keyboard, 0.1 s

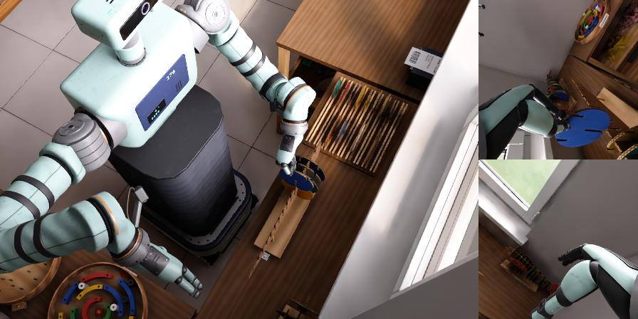R -168 812 141, 0 100 0, 82 0 -58, 81, tips 13 -10 103, 18 89 104, 3 90 105. L 65 1073 444, 26 94 -22, 46 8 88, 0, tips 13 -32 105, 14 -45 106, 6 -37 59. Base. Camera 2091, -6 91 41, 100 7 0

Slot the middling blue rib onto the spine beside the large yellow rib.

L> f4 w1 e1 j1
